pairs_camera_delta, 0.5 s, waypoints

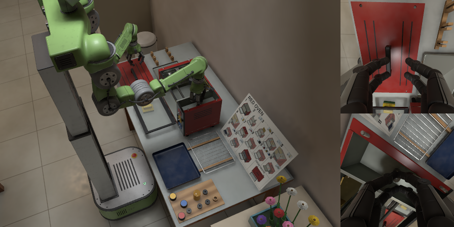R 150 -73 1624, 5 63 77, -53 67 -52, 0, tips 19 -5 146, 18 6 146, -18 8 146, -18 -2 144. L -232 -351 2021, 5 64 77, 93 -31 21, 34, tips 19 25 147, 18 -25 147, -18 -25 146, -18 25 147. Base. Camera 1442, -5 -64 -77

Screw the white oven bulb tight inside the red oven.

R: position x=+9 y=-5 z=+7 rotation rx=+2.9 ry=+41.5 rz=+50.7 grip=+1 thumb thumb_x=+0 thumb_y=+13 thumb_z=-5 index index_x=+0 index_y=-17 index_z=-8 middle middle_x=+0 middle_y=-17 middle_z=-8 ring ring_x=+0 ring_y=+12 ring_z=-7 | L: position x=+0 y=+0 z=+1 rotation rx=-0.1 ry=+0.0 rz=+0.0 grip=+1 index index_x=+0 index_y=+0 index_z=+0 middle middle_x=+0 middle_y=+1 middle_z=+0 | base forward=+0 left=+0 turn_left=+0.0
